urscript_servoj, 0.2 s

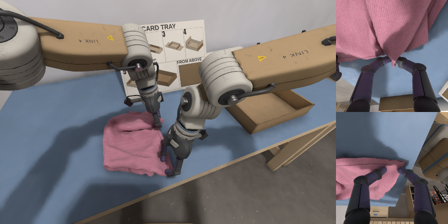R joints 113 6 -110 105 -48 17 -6, 317 8 820, -12 32 -94, -94 -35 0, 24, tips 0 -20 146, 0 21 147. L joints 113 -6 -122 64 -56 33 -5, 480 33 825, 3 -17 -99, 99 13 0, 0, tips 0 9 144, 0 -6 143. Torso joints 373. Base. Head 0 45. Camera 118 0 1244, 70 0 -71, 0 -100 0
servoj([1.9728, 0.0974, -1.9149, 1.8397, -0.8316, 0.2919, -0.1012]) # right
rq_move(206) # right
set_thumb([0.000, -0.020, 0.146]) # right
set_index([0.000, 0.021, 0.147]) # right
servoj([1.9799, -0.0999, -2.1214, 1.1242, -0.9734, 0.5716, -0.0900]) # left
rq_move(255) # left
set_thumb([0.000, 0.009, 0.144]) # left
set_index([0.000, -0.006, 0.143]) # left
set_torso([0.373])
set_base([0.000, 0.000, 0.0000])
set_head([0.0024, 0.7856])

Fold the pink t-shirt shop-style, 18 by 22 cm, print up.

servoj([1.9615, 0.0898, -1.9215, 1.8276, -0.8286, 0.2859, -0.1087]) # right
rq_move(205) # right
set_thumb([0.000, -0.016, 0.128]) # left
set_index([0.000, 0.028, 0.119]) # left
set_base([0.000, 0.000, 0.0001])
